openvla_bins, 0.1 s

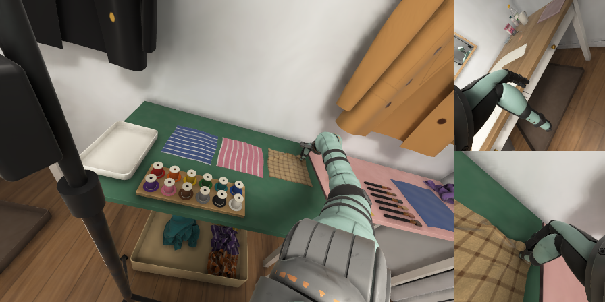R 364 31 870, -25 71 66, 33 -58 74, 0, tips 13 28 104, 18 37 104, 3 36 104. L -609 115 142, -26 73 63, 86 47 -20, 81, tips 13 10 103, 18 -89 104, 3 -89 105. Base. Head -55 30. Camera 499, 26 -73 -63

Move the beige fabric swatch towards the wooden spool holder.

129 127 122 134 129 128 0 128 128 128 128 128 128 128 128 128 128 128 128 128 128 128 255 128 128 128 128 128 128 128 128 128 128 128 128 128 128
